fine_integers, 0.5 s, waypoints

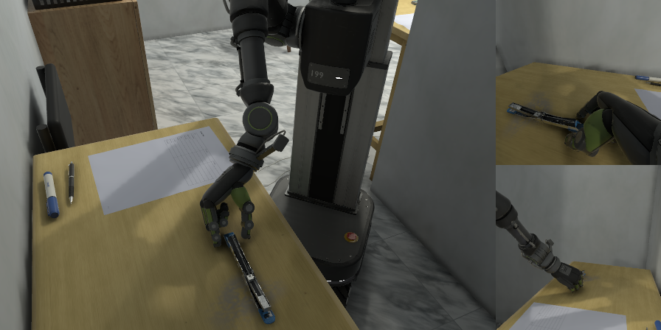R 642 -37 17, 43 44 -79, 66 -75 -6, 24, tips 16 23 113, 18 76 113, 7 50 71, -12 46 64, -26 44 58. Camera 1083 180 564, -72 -30 -62, -39 92 0
64169,-3742,1693,-25667,-9371,-8542,2361,1639,2342,11325,1764,7611,11332,671,5034,7058,-1211,4604,6400,-2595,4356,5843

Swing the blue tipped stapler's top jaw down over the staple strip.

64105,-3826,1702,-25668,-9362,-8548,589,1631,3231,11243,1855,6784,11276,672,5043,7058,-1211,4604,6300,-2595,4356,5743
